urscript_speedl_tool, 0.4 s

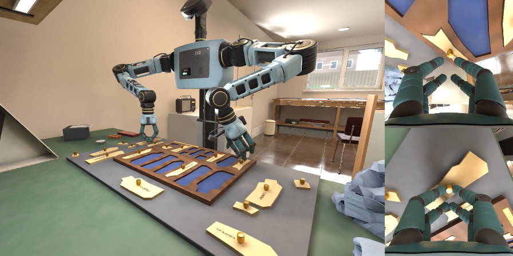R -228 242 891, 0 100 0, 98 0 20, 8, tips 18 -11 131, 19 13 131, -19 7 129, -19 -7 129. L 186 208 584, 48 87 12, -25 1 97, 18, tips 19 17 131, 19 -17 131, -19 -12 129, -19 11 129. Base. Camera 281, 0 20 98, 100 0 0

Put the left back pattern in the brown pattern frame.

speedl(in_tool([-0.014, 0.000, -0.085, 0.00, 0.00, 0.15]), a=5) # right
rq_move(255) # right
set_thumb([0.000, 0.006, 0.000]) # right
set_index([0.000, -0.009, -0.001]) # right
set_middle([0.000, -0.005, -0.002]) # right
set_ring([0.000, 0.003, 0.001]) # right
speedl(in_tool([0.015, -0.167, -0.006, -0.33, 0.39, -0.68]), a=5) # left
rq_move(209) # left
set_thumb([0.000, 0.000, 0.000]) # left
set_index([0.000, -0.005, 0.000]) # left
set_middle([0.000, -0.006, 0.003]) # left
set_ring([0.000, 0.005, 0.003]) # left
set_base([0.000, 0.000, 0.000])
